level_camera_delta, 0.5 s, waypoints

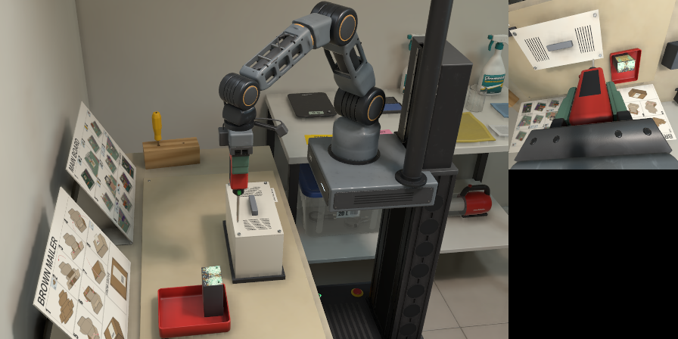R -24 765 1279, 0 100 -1, 14 -1 -99, 42. Base. Camera 1920, 1 52 85, 100 -2 0

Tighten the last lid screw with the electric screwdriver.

R481499638500501500490
